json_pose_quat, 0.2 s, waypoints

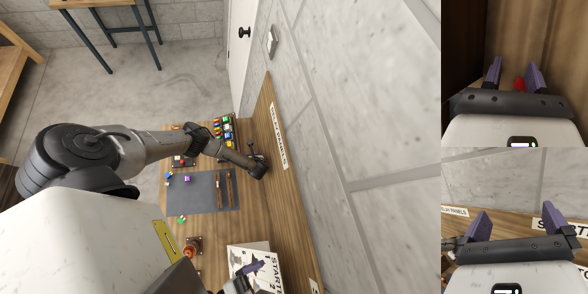R 196 -156 393, 92 -11 38, -19 -97 17, 94. L 485 204 20, 30 54 -79, 87 -49 0, 44. Base. Head 56 69. Camera 191 47 906, 20 30 -93, 83 -56 0
{"right": {"position": [0.196, -0.156, 0.393], "rotation": [0.125, 0.558, 0.016, 0.820], "gripper": 0.094}, "left": {"position": [0.485, 0.204, 0.020], "rotation": [0.164, -0.815, -0.478, -0.282], "gripper": 0.044}, "base": [0.000, 0.000, 0.000], "head": [0.982, 1.200]}

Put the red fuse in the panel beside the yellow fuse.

{"left": {"position": [0.482, 0.201, 0.019], "rotation": [0.164, -0.816, -0.478, -0.282]}, "head": [0.980, 1.200]}
